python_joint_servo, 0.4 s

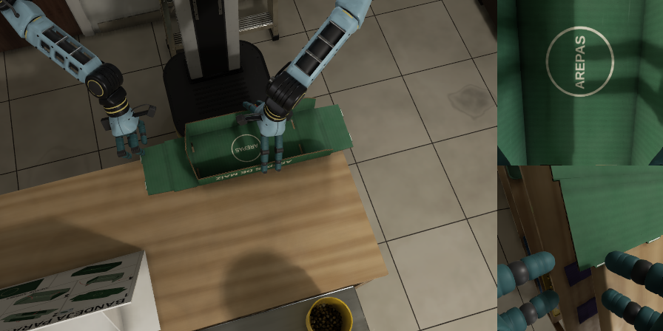R joints 1 71 -33 119 -146 46 -121, 454 -304 -6, 55 9 -83, 83 -16 54, 36, tips 19 -26 110, 19 26 110, -19 26 111, -19 -26 111. L joints 86 18 -106 75 -80 61 -128, 520 13 49, 0 -25 -97, -100 2 0, 112, tips 18 94 113, 19 -94 113, -19 -94 113, -19 94 113. Torso joints 690. Base. Camera 997 -146 1165, -34 9 -93, 26 96 0
right.servo_j([0.020, 1.239, -0.575, 2.084, -2.555, 0.809, -2.105])
right.gripper.move(0.036)
right.move_thumb(0.019, -0.026, 0.110)
right.move_index(0.019, 0.026, 0.110)
right.move_middle(-0.019, 0.026, 0.111)
right.move_ring(-0.019, -0.026, 0.111)
left.servo_j([1.504, 0.321, -1.847, 1.305, -1.394, 1.059, -2.233])
left.gripper.move(0.112)
left.move_thumb(0.018, 0.094, 0.113)
left.move_index(0.019, -0.094, 0.113)
left.move_middle(-0.019, -0.094, 0.113)
left.move_ring(-0.019, 0.094, 0.113)
torso.move(0.690)
base.move(0.000, 0.000, 0.000)

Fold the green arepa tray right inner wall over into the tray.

right.servo_j([0.051, 1.158, -0.586, 2.019, -2.618, 0.809, -2.106])
right.move_index(0.019, 0.027, 0.111)
right.move_ring(-0.019, -0.027, 0.111)
left.servo_j([1.483, 0.313, -1.846, 1.276, -1.391, 1.045, -2.258])
left.move_middle(-0.019, -0.091, 0.115)
left.move_ring(-0.019, 0.089, 0.117)
